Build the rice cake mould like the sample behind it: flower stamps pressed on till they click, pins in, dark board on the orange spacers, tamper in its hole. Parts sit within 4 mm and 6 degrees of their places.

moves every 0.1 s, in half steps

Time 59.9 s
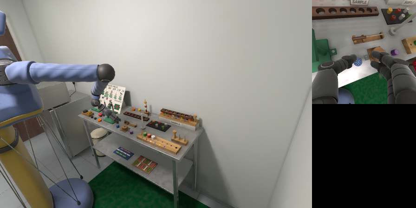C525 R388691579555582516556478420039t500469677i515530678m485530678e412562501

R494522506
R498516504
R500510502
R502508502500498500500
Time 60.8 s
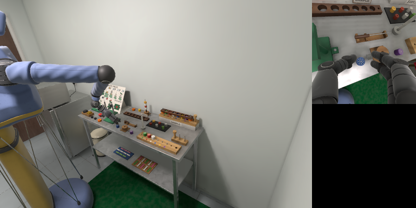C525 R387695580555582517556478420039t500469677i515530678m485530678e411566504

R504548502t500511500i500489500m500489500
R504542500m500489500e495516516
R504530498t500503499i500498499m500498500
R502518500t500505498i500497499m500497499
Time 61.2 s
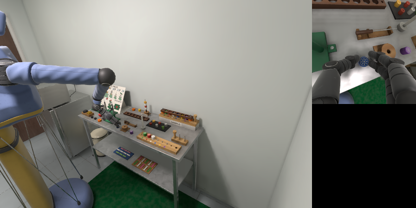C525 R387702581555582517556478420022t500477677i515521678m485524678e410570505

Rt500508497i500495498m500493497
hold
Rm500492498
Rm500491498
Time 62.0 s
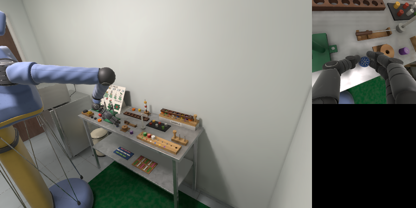C525 R387698581555582517557478420018t500479676i515515676m485524678e411568504

R532424480500504500500
R555446462500510502500
R578476448500518502500e509460440
R591494441500520500500e507470436
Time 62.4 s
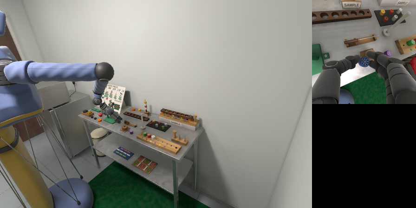C525 R397686573556582513551479416018t500479676i515515676m485524678e413558492

R593496439500520500500e503474432
R593494437500518500500e500474426
R591494439500518500500
R591496439500518500500m500490497
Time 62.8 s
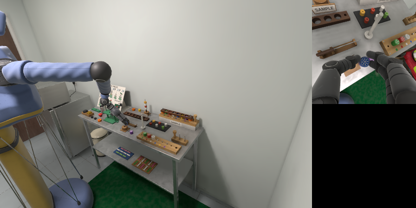C525 R416684560557582505539479410018t500479676i515515676m485524678e414554475

R591494439500518500500
R593494437500518500500
R593494439500518500500e494478443
R591494439500518500500
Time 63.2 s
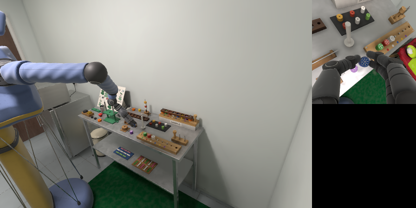C525 R435682547557582498527479406018t500479676i515515676m485524678e412551461

R591494439500518498500
R591496437500518498500
R593494437500518500500
R593494439500518500500e495486463
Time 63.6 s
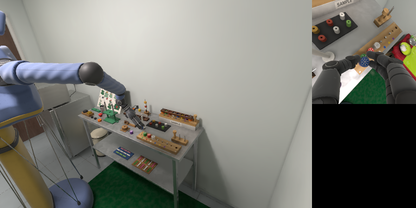C525 R454680534556582490514479403018t500479676i515515676m485524678e410550451

R593494439500518500500e494486469
R593494437500518498500e490490471
R591496437500518498500e494490475
R587506443500516500500
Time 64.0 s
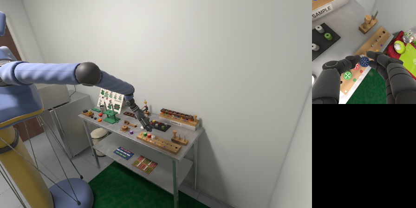C525 R473678520555582483501479402018t500479676i515515676m485524678e409548445

R578520450500516500500
R551546466
R523564484
R506558496
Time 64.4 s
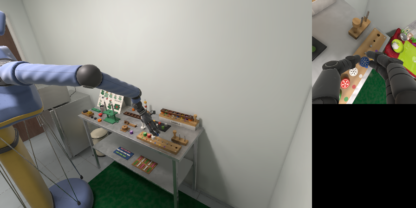C525 R484686513553582479494479402018t500479676i515515676m485524678e409552447

R502542500
R502526500
R502518498
R502512500
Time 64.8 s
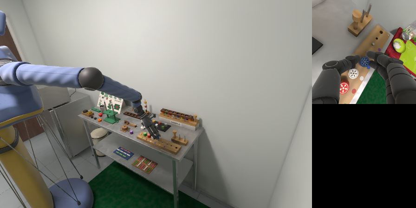C525 R484691513553582479494479402018t500479676i515515676m485524678e410555449

R502510500
hold
Rt500505499m500489497
hold
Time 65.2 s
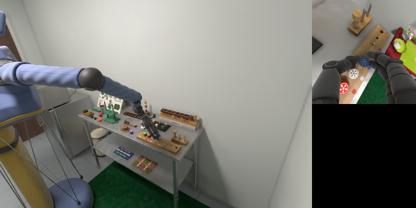C525 R484692513553582479494479402018t500479676i515515676m485524678e410556449

hold
R506510500500498500500
R508514503500496500500t500507498i500499500
R506516502
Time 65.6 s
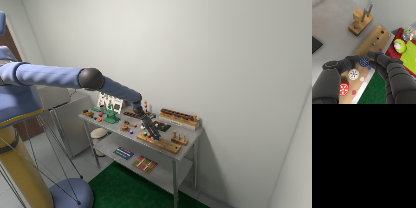C525 R484693513554582480495479402018t500479676i515515676m485523678e410556449

R504516502500498500500
R504518500
R504518500
R502516500
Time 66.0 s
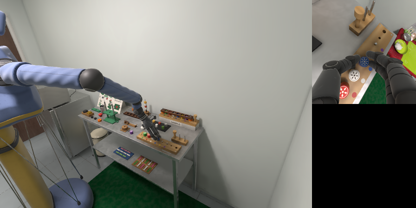C525 R484696514554582480496479402018t500479677i515514676m485523678e410557450

R502514500
R504512500e498502494
R504508500e497504488
Re497502490
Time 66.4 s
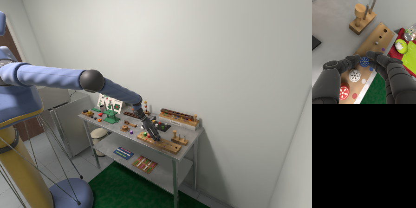C525 R484697514554582480496479402017t500479676i515514676m485524678e410559450

hold
Rt500508497i500498499m500488495
R502516500t500514495i500494498m500483494
R502524500t500515494i500493497m500482493
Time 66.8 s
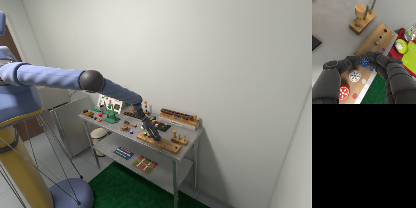C525 R484697514554582480496479402016t500480676i515513675m485524678e410559450

R502530500t500516494i500493497m500480493
R502536500m500478493
R502540498500498502500t500517493m500480495
R502546498t500516493i500498500
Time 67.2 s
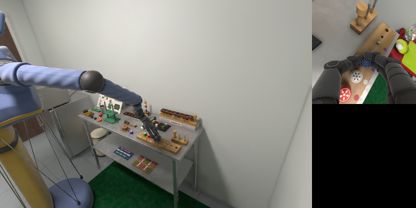C525 R485699515554582480496479402010t500485674i515507673m485528678e410561452

Rm500477494
R501540492500500502500t500514494i500497499m500474493
Rt500515494i500495498m500472492
Rt500515493
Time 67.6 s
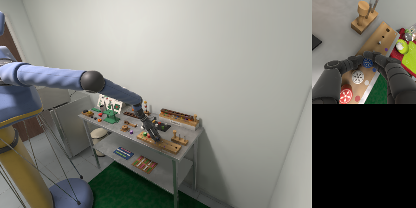C525 R485699515554581479496478403008t500488672i515507673m485530678e410562453

Rt500514494
R499528488t500509497i500500501m500477494
R499516488t500505499i500503502m500479495
R499506486t500503500i500504502m500482496
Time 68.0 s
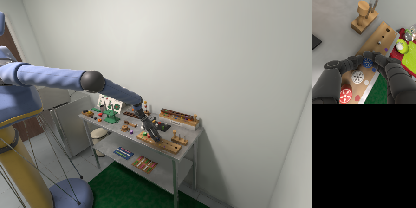C525 R485699515554582479496478403009t500487673i515507673m485530679e410561453

R499498486t500502501i500506503m500483497
R501496488t500502500i500507503m500486497
R501498492t500503499m500490497
R502498494i500504501m500492497
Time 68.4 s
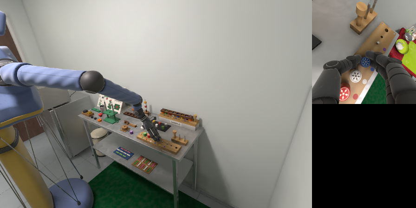C525 R484698514554582480496479402016t500481675i515513676m485526679e410560450

R502498496m500493498
R502498496t500506498
Rt500506498
Rm500495499
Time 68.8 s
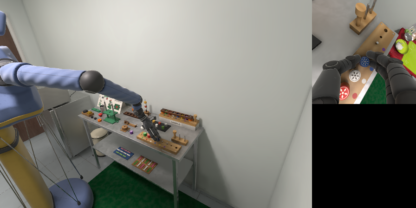C525 R484697514554582480496479402018t500479676i515515676m485525679e410559449

hold
Rt500505498m500496499
R504500498t500502499m500499499
R504494498t500499500i500501500m500501500
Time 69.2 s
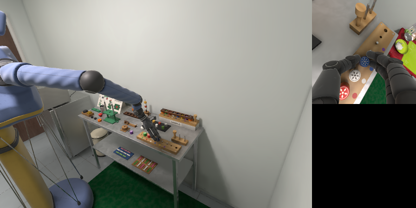C525 R484697514554582480496479402019t500479676i515515676m485525679e410559449

R504474498t500498500i500502500m500502500
R502456504t500500499i500501500m500501500
R492450531500496500500t500497500i500505501m500503500e502464498
R481454561500494500500t500492500i500512501m500506499
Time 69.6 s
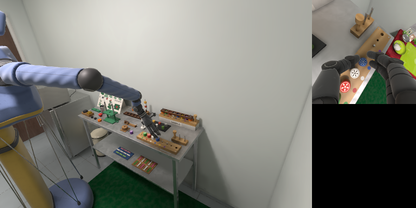C525 R483688516554582481497479402022t500477676i515517676m485527679e409555447

R473466588500490498500m500504499
R468478598498490498500t500494500i500509501
R464484604498488498500
R466484602500488498500e511482563
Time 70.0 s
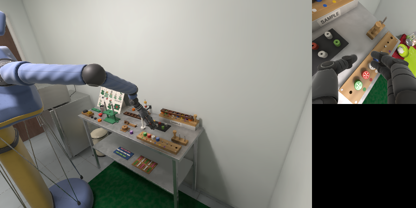C525 R476681536557581485505478402038t500469676i515529678m485531678e412553458

R466484600500488498500e511484563
R466482604500488498500i500501500e509490567
R466484602500488498500e505490571
R466482602500488498500
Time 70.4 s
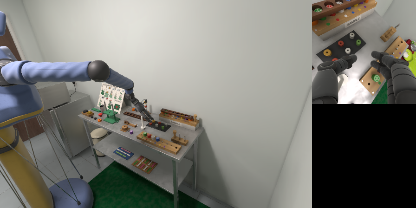C525 R468676557560580490513478403039t500469676i515530678m485531678e414551472

R466484602500488498500
R466482604500488496500
R466482602500488496500
R466482602500488498500
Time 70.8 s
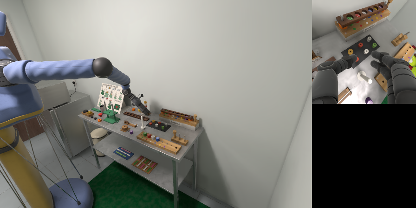C525 R460671579562578495521478405039t500469676i515530678m485531678e414550488

R468482602500488498500e494484582
R466482602500488498500e492486582
R466482602500488498500e492486582
R466484602500488498500e488488583
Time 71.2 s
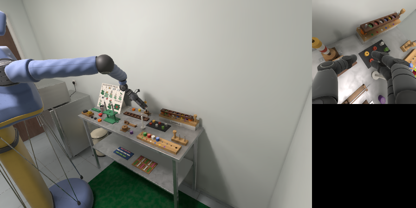C525 R452667600564577501529477407039t500469676i515530678m485531678e413548504

R468482602500488496500e483486585
R466482602500488496500
R468480602500488496500
R466482602500488498500
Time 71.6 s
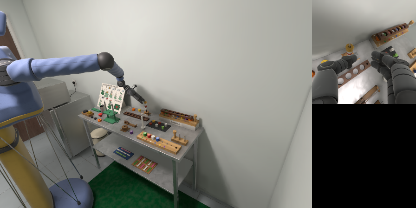C525 R445662622565575506536476410039t500469676i515530678m485531678e409547521

R466482602502488498500
R466486600502488496500
R468500600500484496500
R468518598500484496500
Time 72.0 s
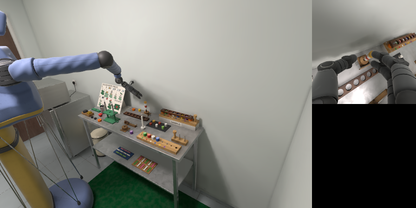C525 R437658644566574512543476413039t500469676i515530678m485531678e404547536

R474552580500488498500
R482584557
R494608528
R501614508
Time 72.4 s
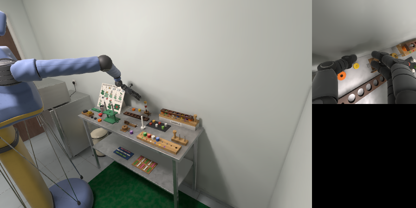C525 R432673657566573515547475416039t500469676i515530678m485531678e397557549

R504604496
R502586496
R502562496
R502544498502500500500
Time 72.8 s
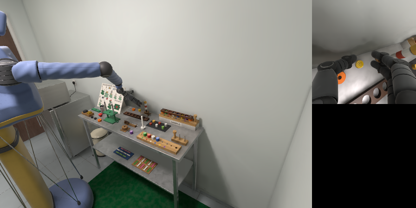C525 R432690657566573515547475416039t500469676i515530678m485531678e395568551

R504526498
R502520498
R504514498
hold
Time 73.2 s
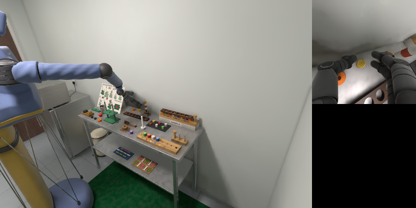C525 R432694657566573516547475415039t500469676i515530678m485531678e394570551

hold
R502504500
hold
hold
R502522500
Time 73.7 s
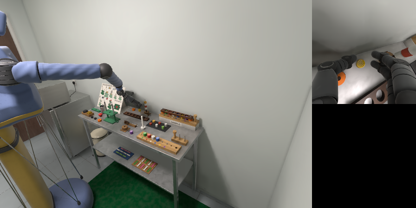C525 R432694657566573516547476415039t500469676i515530678m485531678e394570551

R500538500500498500500t500503500i500496500m500496500
R500544498t500511500i500489500m500488500
R502536500t500502500i500499500m500498500
R502528500t500501500i500499500m500498500
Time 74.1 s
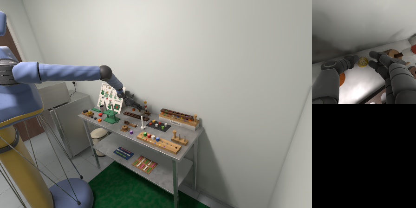C525 R432702657566573516548475416027t500474676i515525678m485525678e393574552

R502518500t500499500i500495500m500495500
Rt500499500i500496500m500495500
Ri500495500m500495500
Rt500501500i500500499m500499499
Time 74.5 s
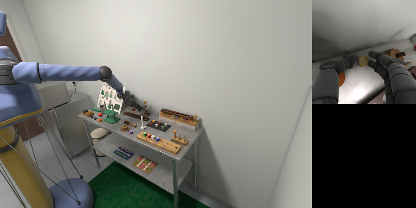C525 R432703657566573516548475416026t500473676i515521678m485521678e392575553

Rt500506499i500498499m500497499
R504502500t500509497i500496498m500495498
R502480500t500509497m500494498
R502452500i500496499m500493498
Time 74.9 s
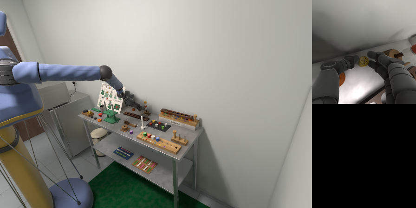C525 R432699657566573516548476416020t500476675i515517676m485522678e393574552

R502422500m500492498
R502406498t500506499
R504394500m500491497
R504394500i500499500
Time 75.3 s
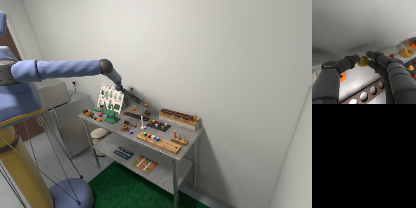C525 R432678657566573517548476416019t500477676i515515676m485522678e397562548

R504394498
R509396491e511422491
R516404469e516426473
R524420446498504500500
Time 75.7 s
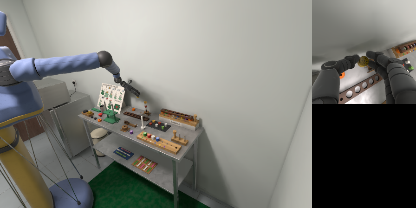C525 R433657652566573517548476416019t500477676i515515676m485522678e401547543

R536454421500514500500
R543486407500522500500
R544516399498522502500
R544526399498520502500
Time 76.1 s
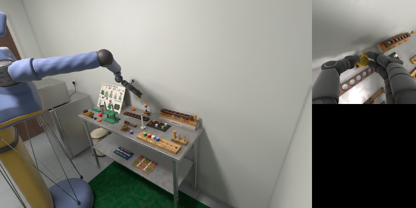C525 R441654633568573508537476410019t500477676i515515676m485522678e406544531

R544530399498518500500t500507498i500499500m500490497
R544530397498516500500
R544528397500516500500
R544528397500518500500e516502447
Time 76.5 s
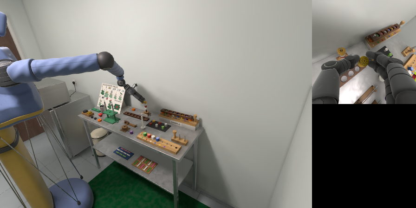C525 R449658614568573501528476407018t500477676i515514676m485522678e410546517

R542530399498518500500e512502453
R544528401498516500500e512502449
R542532401500516500500e512506443
R542530399500516500500e509506440
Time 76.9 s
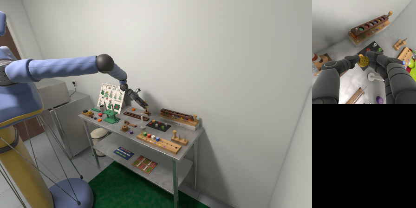C525 R458664590568573492515476404018t500477676i515514676m485522678e412548505

R544524399500516500500e511498441
R542528399500516502500
R544528399500516502500
R544530399498516500500
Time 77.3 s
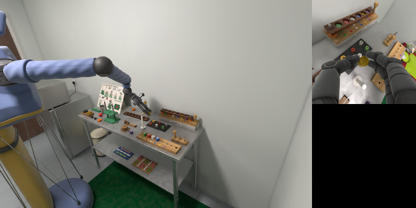C525 R467669569566573484504476403018t500477676i515514676m485522678e414549491

R544528399498516500500
R542528399500516500500
R542528399500516500500
R544530401500516500500e500500446
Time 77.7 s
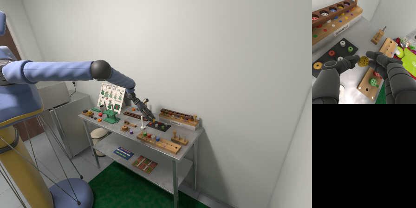C525 R476674547564573476492475403018t500477676i515514676m485522678e414552478

R544528401500516500500
R544526399500516500500
R544528399500516500500
R544528399500516500500
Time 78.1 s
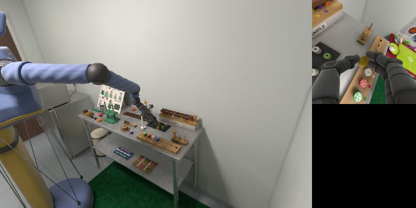C525 R483678529561573470483476405018t500477676i515514676m485522678e413554467

R544528399500516500500
R541530405500514500500e493500455
R532538426500512500500
R522546452500508500500
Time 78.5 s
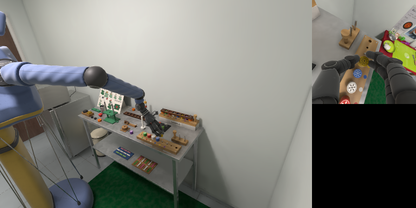C525 R492685509557573463472476407018t500477676i515514676m485522678e412556459

R512546477
R507538492
R504526500
R502518500
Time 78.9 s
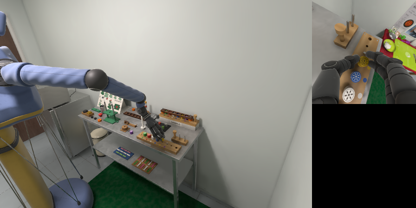C525 R493691507557573463471475407018t500477676i515514676m485522678e412560460

R502514500
hold
R502508500
hold
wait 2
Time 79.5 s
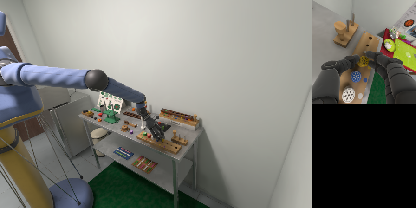C525 R492692507557573463471476407018t500477676i515514676m485522678e412561460

R502506500500498500500
R502508500500496500500
R504510500500494500500
R504510500500494500500
